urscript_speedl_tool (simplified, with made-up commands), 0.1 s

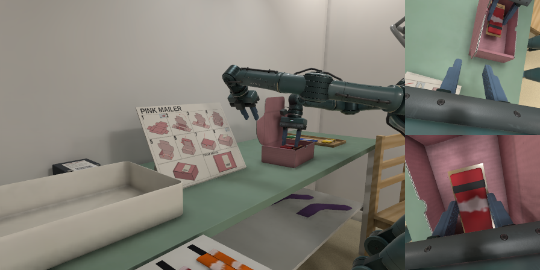R 403 258 1280, -17 97 -20, -76 0 65, 49. L 200 119 1158, 43 77 47, 76 -3 -64, 36. Base. Camera 331, 0 17 99, 100 0 0

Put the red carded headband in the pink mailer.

right: speedl(in_tool([-0.032, -0.001, 0.121, 0.00, 0.00, 0.00]), a=5)
right: rq_move(155)
left: speedl(in_tool([0.000, 0.000, 0.000, 0.00, 0.00, 0.00]), a=5)
left: rq_move(171)
set_base([0.000, 0.000, 0.00])
